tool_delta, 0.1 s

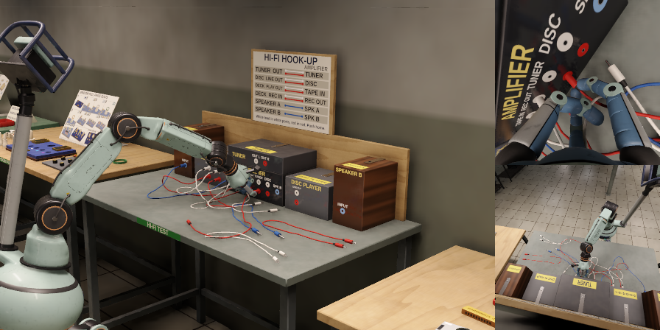R 20 705 2402, 52 70 48, -51 71 -48, 14, tips 0 27 100, 9 3 144, -9 2 143. Base. Camera 745, 0 24 97, 100 0 0

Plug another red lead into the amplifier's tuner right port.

R500506498500500500486t500500500i487498493m514498493 B500500500
